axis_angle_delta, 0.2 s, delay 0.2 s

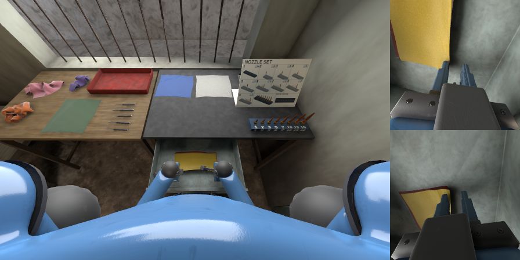R 292 -128 742, 16 0 -99, -99 0 -16, 26. L 291 110 744, 16 1 -99, -99 0 -16, 26. Base. Head 0 58. Camera 99 0 1547, 53 0 -85, 0 -100 0

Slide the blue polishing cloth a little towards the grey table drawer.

right position: 0.8 0.0 4.6; rotation: -0.31 -0.69 0.65 1.5
left position: 0.9 0.0 4.6; rotation: -0.01 -0.73 0.69 1.4
